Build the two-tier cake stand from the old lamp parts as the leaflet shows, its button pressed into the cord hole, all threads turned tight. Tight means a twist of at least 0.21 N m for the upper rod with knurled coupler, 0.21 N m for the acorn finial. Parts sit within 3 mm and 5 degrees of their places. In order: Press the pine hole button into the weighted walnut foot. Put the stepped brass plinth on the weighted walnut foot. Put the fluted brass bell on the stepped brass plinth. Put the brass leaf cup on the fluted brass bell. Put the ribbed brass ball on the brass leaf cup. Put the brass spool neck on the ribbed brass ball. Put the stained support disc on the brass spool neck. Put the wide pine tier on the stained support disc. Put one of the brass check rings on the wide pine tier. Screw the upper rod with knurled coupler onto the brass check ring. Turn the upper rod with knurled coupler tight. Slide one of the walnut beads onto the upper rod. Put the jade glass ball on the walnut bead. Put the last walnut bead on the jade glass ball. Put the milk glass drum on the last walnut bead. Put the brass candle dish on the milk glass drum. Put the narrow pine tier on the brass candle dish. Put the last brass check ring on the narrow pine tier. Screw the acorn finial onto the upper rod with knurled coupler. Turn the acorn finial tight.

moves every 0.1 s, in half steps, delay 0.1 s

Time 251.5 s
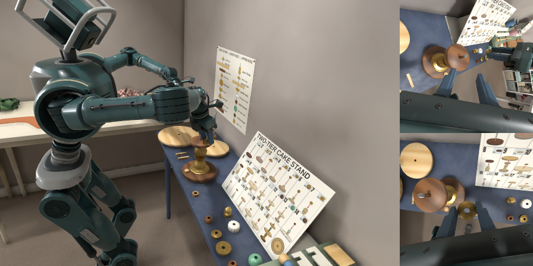C526 R513623485526594523567500425037e487554399 L493613528546560435480435427034e405570605

R453452562500474500500 L454528546447498523500
R458456555500476500500 L453528548448498527500
R466466546502480500500e500482533 L449530553450494526500
R478478531502488502500e498484523 L446532558452490526500
R487488517500494502500e500494510 L443536562454482524500
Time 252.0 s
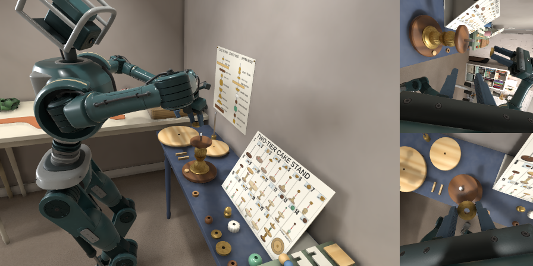C526 R503613499521594528580500440037e488549409 L479623542539534414503407464034e389580607

L444538564459474518500
L444540566466466513500
L446540566473458506500
L448538566480450500500
L455534560489446494500
